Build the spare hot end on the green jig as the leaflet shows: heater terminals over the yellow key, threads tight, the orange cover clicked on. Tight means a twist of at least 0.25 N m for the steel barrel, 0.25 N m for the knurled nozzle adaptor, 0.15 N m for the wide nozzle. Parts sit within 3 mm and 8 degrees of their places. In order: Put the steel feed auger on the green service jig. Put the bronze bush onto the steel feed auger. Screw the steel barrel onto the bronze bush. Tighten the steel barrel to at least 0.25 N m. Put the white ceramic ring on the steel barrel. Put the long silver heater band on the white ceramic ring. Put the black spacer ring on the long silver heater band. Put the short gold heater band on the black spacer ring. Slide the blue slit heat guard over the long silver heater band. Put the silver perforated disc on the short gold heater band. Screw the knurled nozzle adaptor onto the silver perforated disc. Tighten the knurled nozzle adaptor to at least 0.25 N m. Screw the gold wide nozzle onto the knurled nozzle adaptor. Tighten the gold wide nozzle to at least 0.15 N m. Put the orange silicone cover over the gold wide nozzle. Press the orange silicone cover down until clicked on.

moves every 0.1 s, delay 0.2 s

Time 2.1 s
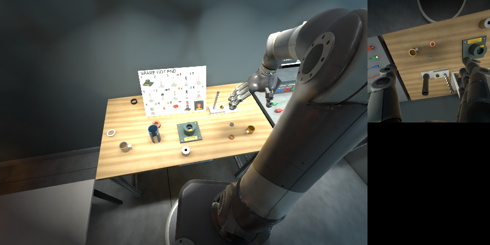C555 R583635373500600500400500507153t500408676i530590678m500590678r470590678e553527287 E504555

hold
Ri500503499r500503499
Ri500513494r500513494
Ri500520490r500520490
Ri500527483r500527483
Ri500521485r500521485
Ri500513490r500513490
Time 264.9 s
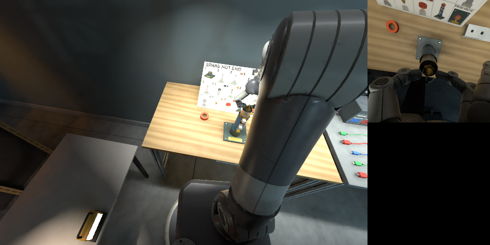C555 R582640371501600500600499502030t500472658i530624657m500525660r470625657e541528291 E504555

R500499500500452500500
R500499500500452500500
R500500500500452500500
R501500500500452500500
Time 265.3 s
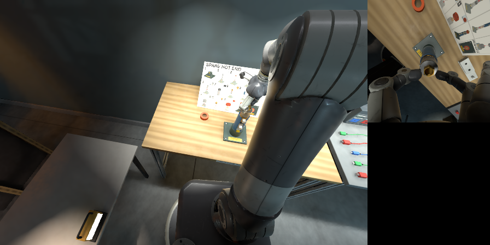C555 R582640371500600500571500571030t500472658i530624657m500525660r470625657e544527290 E504555

R500500500499452500500
R500500500500452500500
R500500500500451500500
R500500499500452500500
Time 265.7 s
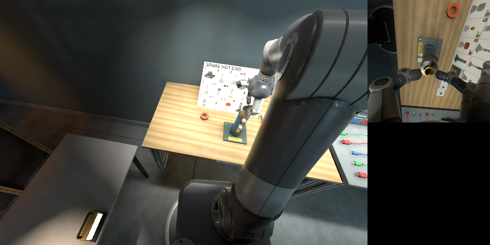C555 R582640371500600500503500600030t500472658i530624657m500525660r470625657e546527289 E504555

R500500500500452500500
R500500500500452500500
R501500500500453500500
R501500500500455500500
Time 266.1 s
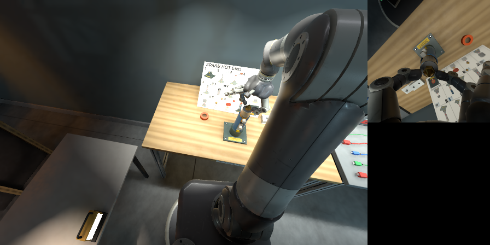C555 R582640371500600500433500574030t500472658i530624657m500525660r470625657e548527288 E504555

R500500501499457500500
R500500500499456500500
R500500500500453500500
R500500500500452500500
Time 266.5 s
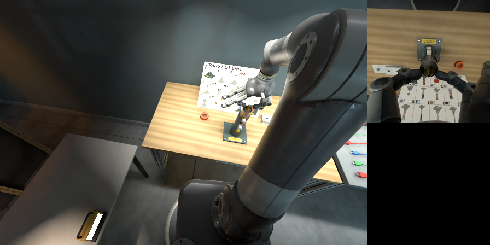C555 R582640371500600500402500521030t500472658i530624657m500525660r470625657e550527288 E504555

R500500500500452500500
R500500501500461500500
R500499500500481500500
hold
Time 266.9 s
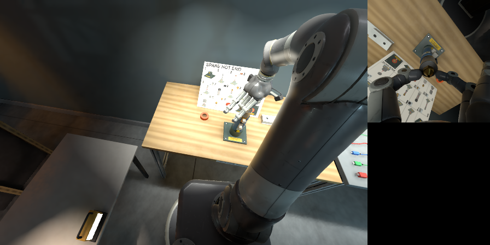C555 R582640371500600500414500449030t500472658i530624657m500525660r470625657e552527287 E504555

R500500500
hold
Rt500505500m500495500
R500500500500502500500
R500500500500503500500m500495500
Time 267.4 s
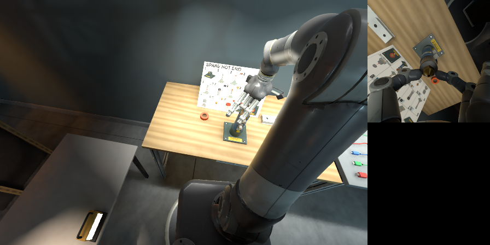C555 R582640371500600500424500435030t500472658i530624657m500525660r470625657e552527287 E504555

R500500500501504500500t500503500m500495500
R500500500501504500500t500503500m500495500
R500500499500503500500t500503500m500500501
R501500500500511501500t500500499m500501500
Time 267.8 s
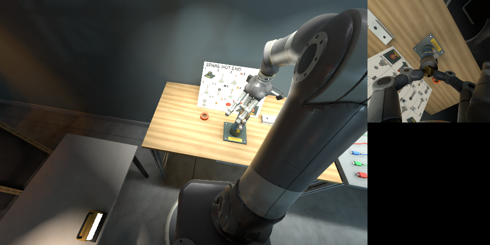C555 R582640371500600500421500439019t500477658i530624657m500519660r470625657e552527287 E504555

R501500500500528501500t500502498i500498502m500493497r500499501
R500500500500541500500t500506496i500494505m500486493r500495504
R500500501500547500500t500510494i500493506m500481489r500491507
R500500501500548500500i500492506
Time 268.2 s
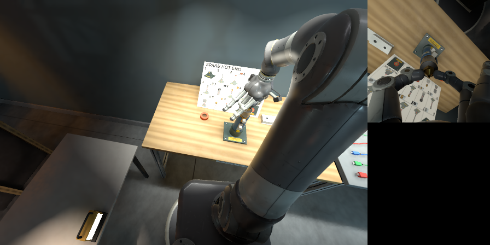C555 R582640371500600500406500466019t500478658i530624658m500520661r470624658e552527287 E504555

R500500501500549500500i500492506m500481490r500492506
R501500501500549500500i500492506r500492505
R501500501500549500500i500492505r500492505
R501500501500549500500i500492505r500492505
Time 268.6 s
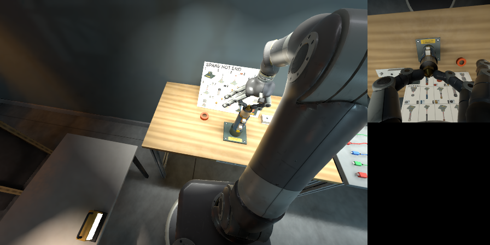C555 R582640371500600500408500540019t500478658i530614666m500520661r470614666e550527288 E504555

R502500501500549500500i500492505r500492505
R502500501500549500500i500492505r500492505
R502500501500548500500r500491504
R502500501500548500500
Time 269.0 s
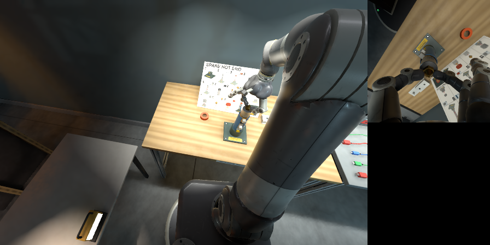C555 R582640371500600500462500593019t500478658i530604672m500520661r470604672e549527289 E504555

R502500500500549500500i500499500r500495502e493501503
R503500500500549500500
R503500500500549500500
R503500499501549500500i500497501
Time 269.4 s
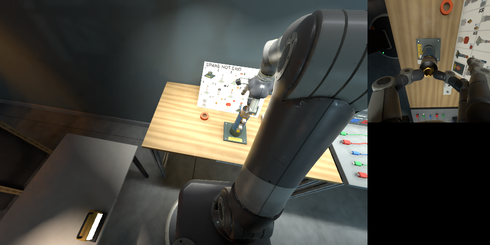C555 R582640371500600500537500593019t500478658i530599675m500519661r470595676e547527290 E504555

R502500499500549500500
R502500499500549500500
R502500499500549500500t500511494i500497501
R501500498500549500500
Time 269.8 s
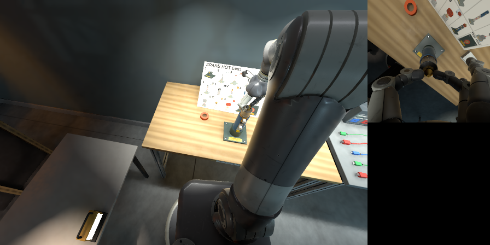C555 R582640371499600500591500541018t500478658i530597675m500519661r470595676e545528290 E504555

R501500498500549500500
R501500498500549500500
R501500498499549500500
R500500499499549500500
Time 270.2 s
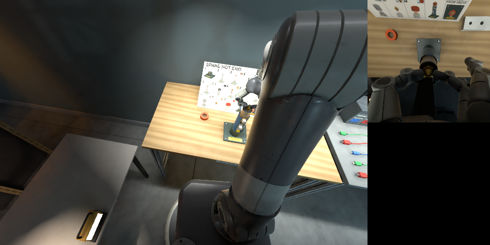C555 R582640371499600501597501475018t500477658i530594676m500519661r470595676e542528291 E504555

R500500499500550500500e489502505
R500500499500551500500
R500500499499552500500
R500500499499551500500
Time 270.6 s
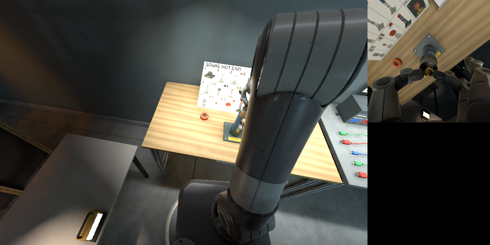C555 R583640371500600501543501410018t500477658i530594676m500519661r470595676e539529293 E504555

R500500500500551500500
R499501500500551500500
R499501500500552500500
R500500501499548500500
